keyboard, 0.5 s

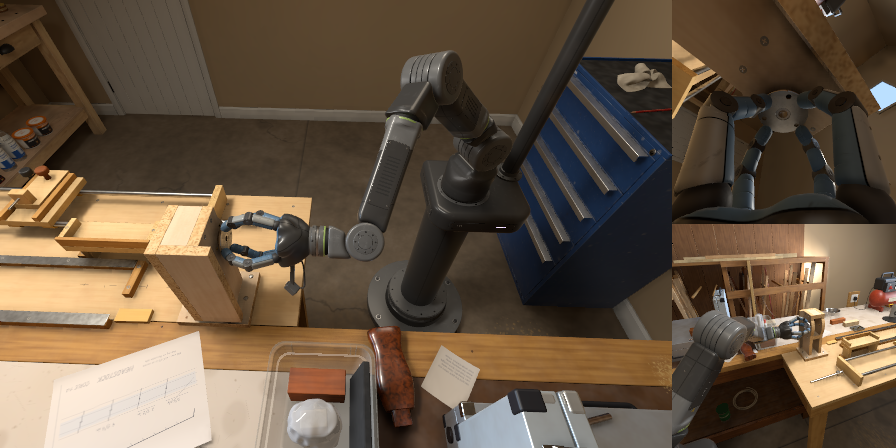R -193 496 381, -100 0 3, 0 -100 0, 47, tips 0 -30 146, 32 -1 146, 0 33 146, -33 0 146. Camera 1560, 1 76 65, 100 -1 0

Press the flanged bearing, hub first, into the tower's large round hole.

> a5 r2 w1 x15
